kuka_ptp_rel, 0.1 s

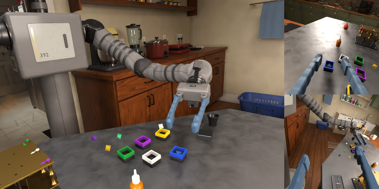R joints -12 52 31 118 -83 104 -118, 358 -302 218, 14 95 -29, 90 0 44, 124. L joints 52 16 -26 50 -109 78 -94, 750 74 82, 32 -88 -36, -94 -34 1, 53. Camera 1026 -309 318, -71 63 -30, 68 73 -7

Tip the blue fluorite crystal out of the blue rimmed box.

; hold
